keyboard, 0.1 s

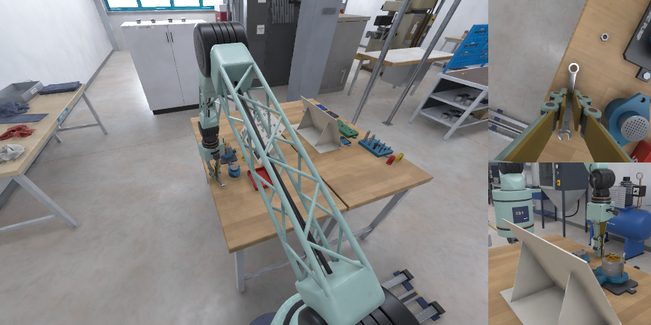R -176 827 808, 0 100 -1, 81 0 59, 12. Camera 858, 0 66 75, 100 0 0

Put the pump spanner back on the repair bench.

> f2 x12
